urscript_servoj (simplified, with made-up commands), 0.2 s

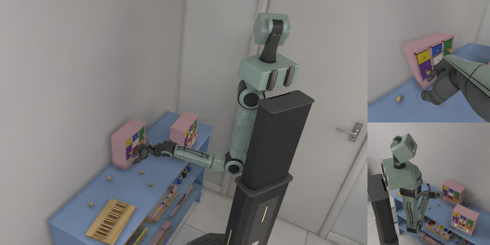R joints -52 -4 105 -29 -57 94, 464 389 128, 22 63 -75, 93 -36 -3, 18, tips 19 30 148, 20 82 150, 8 52 89, -14 48 80. Torso joints 756. Base. Camera -850 931 1375, 69 -44 -57, -49 -87 8
servoj([-0.9111, -0.0748, 1.8377, -0.5074, -0.9924, 1.6439])
rq_move(214)
set_thumb([0.019, 0.030, 0.148])
set_index([0.020, 0.082, 0.150])
set_middle([0.008, 0.052, 0.089])
set_ring([-0.014, 0.048, 0.080])
set_torso([0.756])
set_base([0.000, 0.000, 0.0000])

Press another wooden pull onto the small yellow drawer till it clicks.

servoj([-0.9458, -0.0259, 1.7996, -0.4846, -1.0311, 1.4943])
rq_move(215)
